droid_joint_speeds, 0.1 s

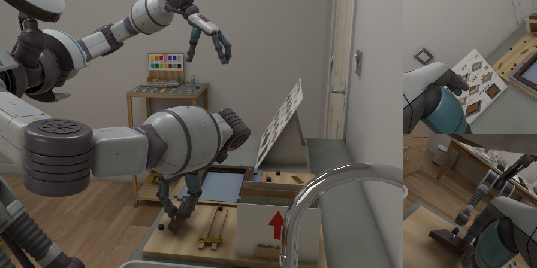R joints 110 39 -91 99 117 -105 -117, 591 -147 58, -4 0 -100, -100 0 4, 17, tips 22 38 153, 30 76 155, 5 76 155. L joints 83 95 -27 119 98 -75 14, 553 474 371, 0 0 -100, -97 25 0, 119, tips 21 14 152, 30 -130 154, 6 -130 154. Torso joints 418. Base. Camera 855 -1153 574, -19 94 -29, 98 19 -2

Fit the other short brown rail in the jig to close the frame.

[-0.04, -0.01, 0.06, -0.09, 0.12, 0.27, 0.44, 0.98, 0.000, 0.000, 0.000, 0.000, 0.000, 0.000, 0.000, 0.000, 0.000, -0.02, 0.00, -0.02, 0.01, -0.02, 0.02, 0.00, 0.00, 0.000, 0.000, 0.000, 0.000, 0.000, 0.000, 0.000, 0.000, 0.000, 0.011, 0.000, 0.000, 0.00]
